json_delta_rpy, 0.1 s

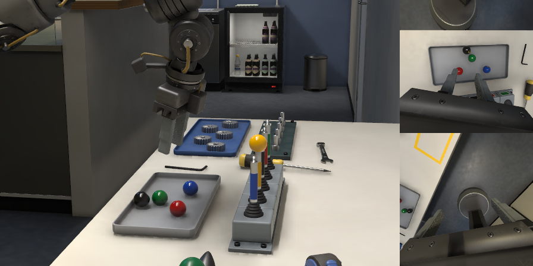R 457 18 272, 0 0 -100, 0 -100 0, 110. L 450 443 143, -27 -5 -96, -49 87 9, 40. Camera 1467 -195 456, -80 55 -24, 57 82 -1

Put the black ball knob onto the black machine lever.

{"left": {"position": {"x": -10.1, "y": -4.5, "z": -13.6}, "rotation": {"roll": 3.6, "pitch": 0.7, "yaw": 10.9}}}
